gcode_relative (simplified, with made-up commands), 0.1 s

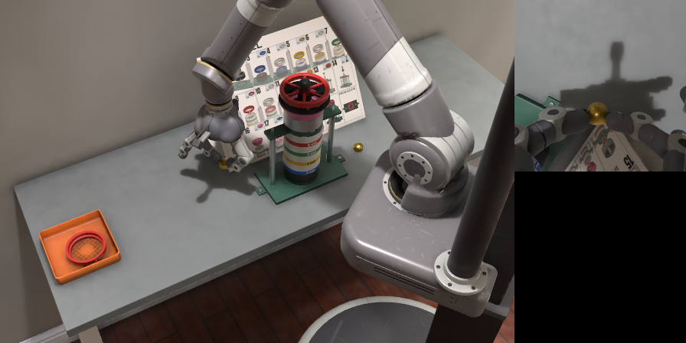R 543 -54 87, 1 0 -100, 100 -10 1, 17, tips 0 -24 158, 30 100 174, 0 16 160, -30 103 173. Base. Camera -72 879 1235, 33 -60 -73, -88 -47 -2

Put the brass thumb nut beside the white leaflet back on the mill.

G91 G1 X-11.9 Y-6.0 Z25.2 A0.1 B0.0 C-1.1 S2.0
M100 (ring) 0.0 -1.1 0.4
